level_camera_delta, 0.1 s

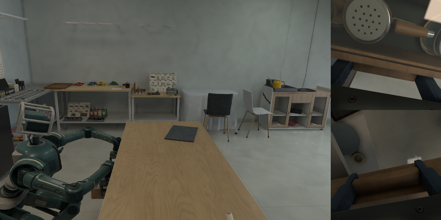R -339 935 1366, -2 100 4, -100 -2 -7, 90. L -364 931 1737, -1 100 -5, -100 -1 -7, 90. Base. Camera 1577, 1 25 97, 100 -2 0

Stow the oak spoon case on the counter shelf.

R550499503499499499485 L549500502500500499485
